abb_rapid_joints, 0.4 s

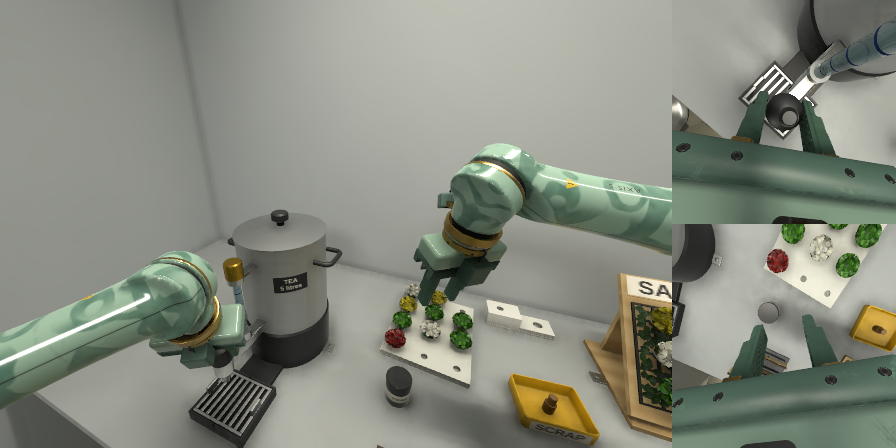R joints 132 67 -99 120 -121 110 -158, 493 -312 991, 27 -2 -96, -8 -100 0, 41. L joints 95 21 -76 101 95 -111 101, 588 41 902, 44 -8 -90, -18 -98 0, 35. Torso joints 201. Base. Head -20 23. Camera 217 -31 1269, 86 -31 -39, -34 -94 0
T_ROB_R: MoveAbsJ [131.6,67.4,-98.8,120.1,-121.4,109.6,-158.3], vmax, fine, tool0;
T_ROB_R: g_MoveTo 40.6;
T_ROB_L: MoveAbsJ [95.4,21.1,-76.5,101.1,94.9,-111.1,101.3], vmax, fine, tool0;
T_ROB_L: g_MoveTo 34.8;
Set_torso [201.0];
Set_base [0.0,0.0,0.0];
Set_head [-20.0,23.0];

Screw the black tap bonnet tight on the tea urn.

T_ROB_R: MoveAbsJ [131.7,67.5,-98.8,120.2,-121.5,109.6,-158.3], vmax, fine, tool0;
T_ROB_L: MoveAbsJ [86.8,25.2,-62.7,93.8,107.5,-101.2,26.7], vmax, fine, tool0;
T_ROB_L: g_MoveTo 23.7;
Set_base [-0.1,0.0,0.0];
Set_head [-19.8,23.0];
